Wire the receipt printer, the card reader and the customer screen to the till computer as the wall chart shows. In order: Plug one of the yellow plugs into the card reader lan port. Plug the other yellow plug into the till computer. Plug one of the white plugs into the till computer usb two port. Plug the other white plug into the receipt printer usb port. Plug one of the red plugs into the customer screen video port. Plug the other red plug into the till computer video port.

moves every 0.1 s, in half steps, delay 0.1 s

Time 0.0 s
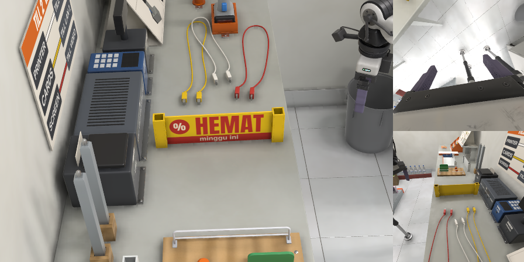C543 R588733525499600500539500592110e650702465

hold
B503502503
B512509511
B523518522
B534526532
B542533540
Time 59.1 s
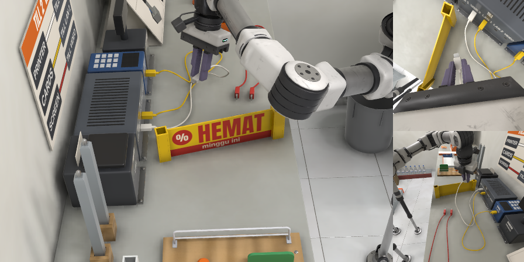C543 R487723531479595478429500570016e540681464

R467502414500540500500e556502440
R467502414500540500500e561496444
R467498414500540500500
R465500416500538500500
R465500416500538503500
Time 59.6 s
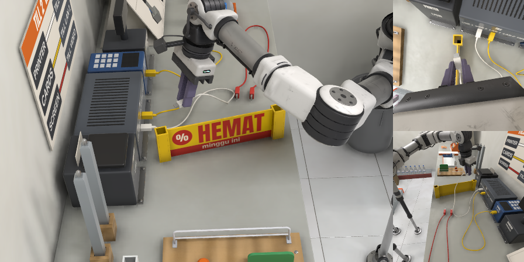C543 R478723508473595487458500591016e554684450

R467500414500540503500
R467504414500540500500
R464522417500538500500
R462542426499536501500
R463570445499526501500
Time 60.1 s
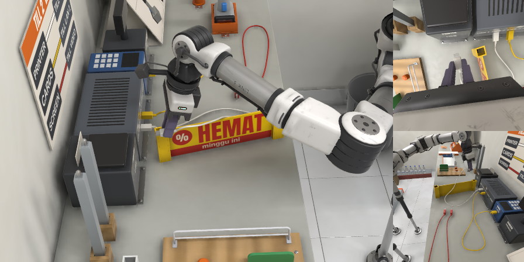C543 R470726488469595497488500599016e561691443

R468588466500514500500
R477592487500506500500
R483580498
R487558502
R490538499
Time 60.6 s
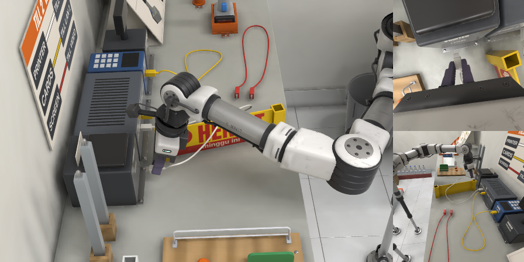C543 R463747482469595500499500600016e561703442

R496518499
hold
hold
R500500500
hold
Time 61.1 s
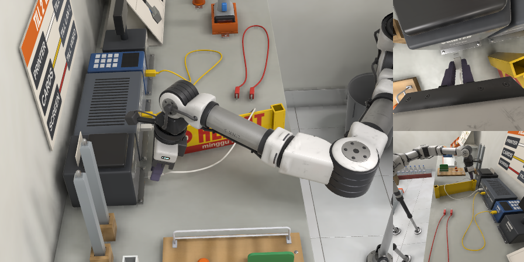C543 R462751482469595500498500600016e561706442

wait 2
R495500506
R488498511
R484498515499500499500
R485498514500500497500
R488498508
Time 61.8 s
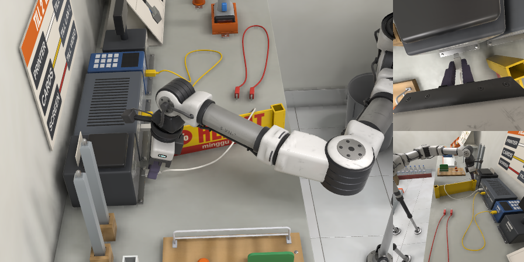C543 R460751484470595499498500600016e557705444

R487500502
R487500499
R487500499
R487502499
R487502499
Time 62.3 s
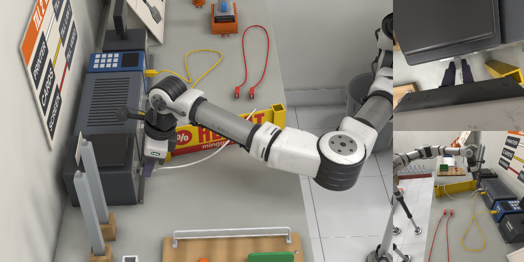C543 R457750485471596500498500600016e554705446

R486502501
R483502501
R482502500
R484502499
R484502499
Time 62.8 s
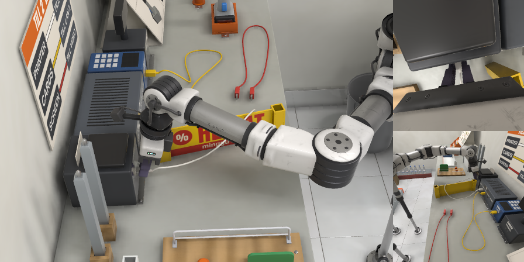C543 R455750485472596500498500600016e553704447

hold
hold
R494502500
R501502501
Re508512494
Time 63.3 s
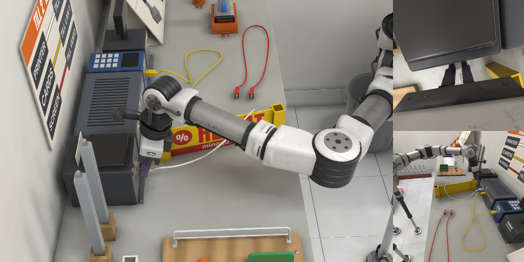C543 R455750485471596500498500600016e553704447

R501502501
hold
hold
R501502501500500500510
hold
hold
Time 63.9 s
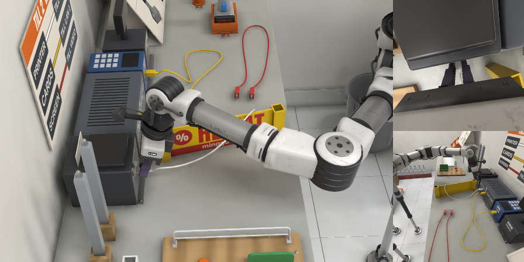C543 R455750485469595499498500600016e554706446

hold
hold
hold
R501496499
R507478498
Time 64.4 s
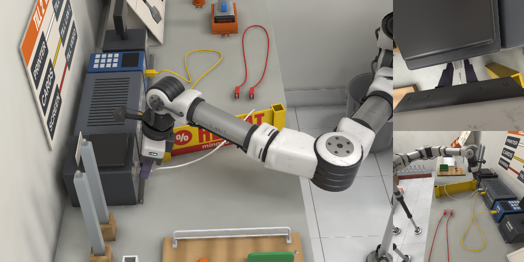C543 R456750485470595499498500600026e554706446

R513456501
R523432504499498499500
R531420514496494499500
R539434532493482499500
R544458550489470498500
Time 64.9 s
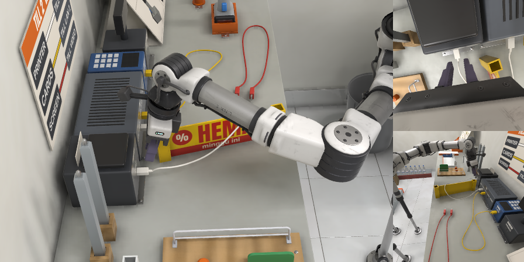C543 R462734488470595495492503600026e556696446

R543482560486466498500
R540494563484464497500
R539500562486464495500
R540500563487464494500
R540500563487464494500
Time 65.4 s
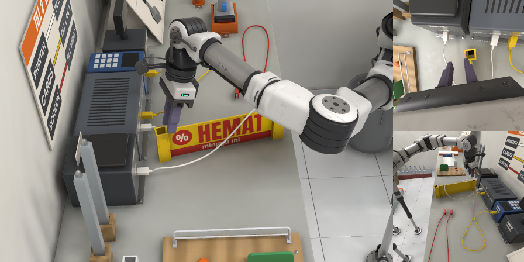C543 R473732504478594474461516591026e548685454

R540500563485464492500e457464558
R542498564487464491500e460454566
R542498564488464492500e460464566
R543498566490464491500e458480565
R542500567491464489500
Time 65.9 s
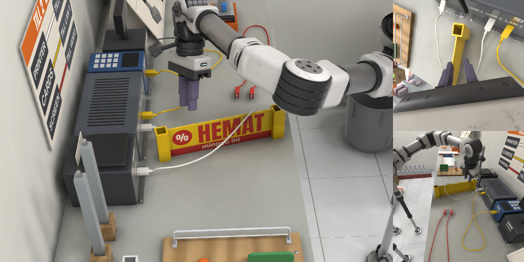C543 R484732522496591459436529571026e537677471

R542498567491464489500
R543498566489464488500e469484568
R542498567491464486500e476474572
R544498568492462488500e478482566
R545498570494462489500
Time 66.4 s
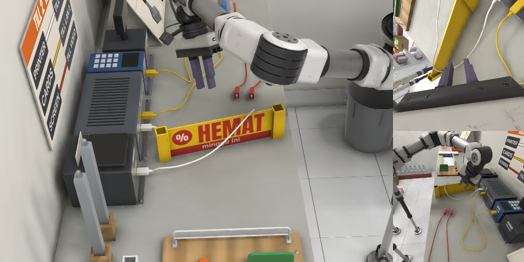C543 R494731538518587454422541547026e530673485

R545500570495464488500
R544504571495464485500
R541512571496466486500
R539538567498468487500
R536564559499474489500
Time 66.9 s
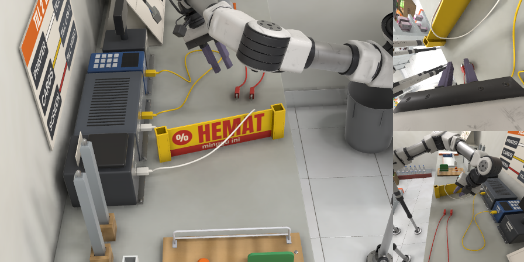C543 R507735558544581461417553515026e522678501

R525576541500484492500
R516572525500492497500
R508556512e492522509
R503538505e498502509
R500520503e500494506
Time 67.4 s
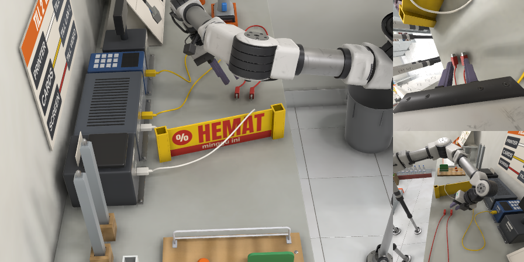C543 R511750565550579465418556508026e519686505

hold
hold
hold
R500506500500500500497
R499514501
R500518503
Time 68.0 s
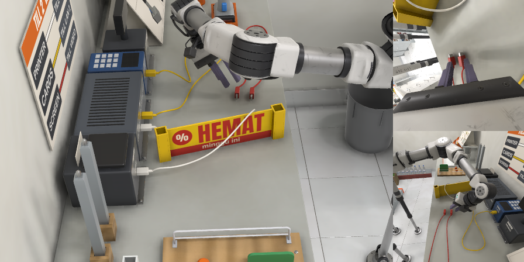C543 R511753565550579465418556508026e519686506

R500516503
R500514503
R500516500
R501518496
R504518493
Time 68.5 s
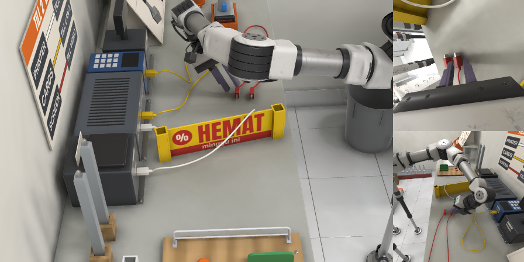C543 R511757565550579465418556508023e518688507

R507512495
R507506498
R510506498
R511506499
R511506499
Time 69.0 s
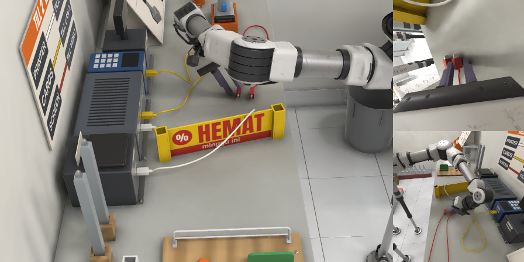C543 R512758565551579465418556508023e518689506

R510504498
R507504498502500504500
R504504498502500510500
R503506500502500518500
R504506498503500524500
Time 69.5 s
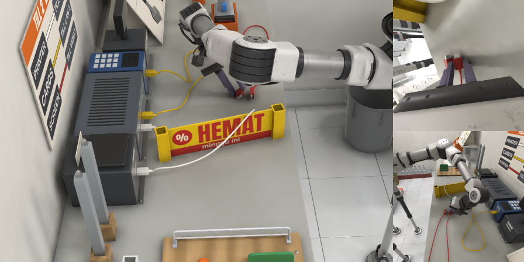C543 R514759564547581466415552509022e519688504

R504506498501500525500
R503506500503500524500
R501506501502500515500
R500504500
hold
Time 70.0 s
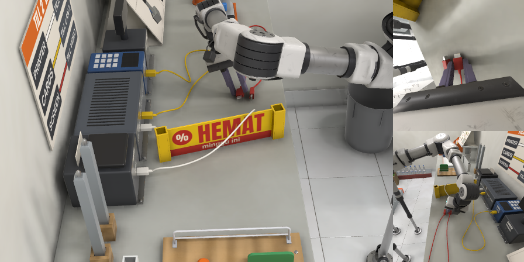C543 R515760564531589467407535510022e521682500

hold
R500502500500500500497
hold
hold
hold
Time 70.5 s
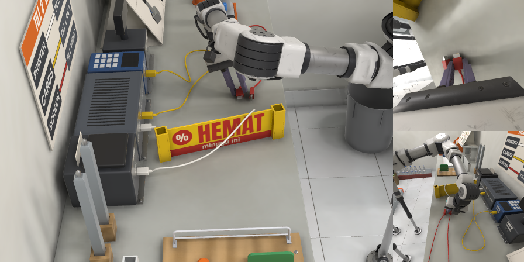C543 R515760564530589467407535510021e521682500

R500502500502500504500
R500504500501500517500
R500506500502500528500e508490483
R500506500505500534500e509494478
R501508499505500534500e507496480
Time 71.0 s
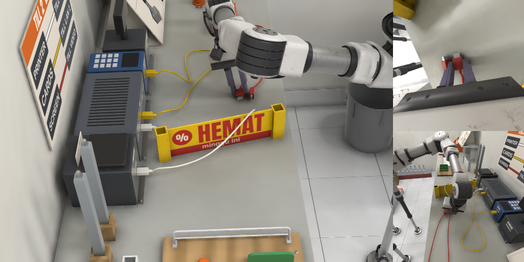C543 R515760564517593468403522510021e522680499

R501508499503500532500e505500483
R500506500504500525500e501510484
R500504500504500514500
hold
hold
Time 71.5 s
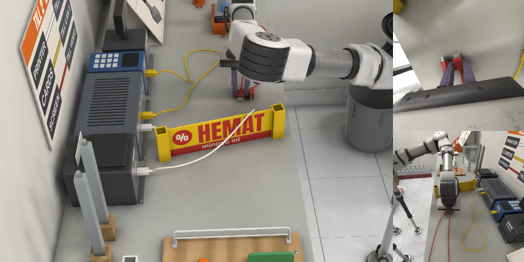C543 R515761564497596471401500510021e523680495

R500482500499500499490
R499458501499502499490
R488434508500510500490
R477428517500520500500
R465446525497528500500
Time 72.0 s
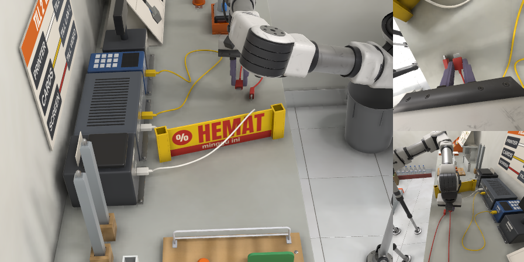C543 R513749566495596471402500518020e525674495

R456472531497536500500
R454490534497538500500
R454498534499538501500
R454500534499538501500
R454500534499540501500
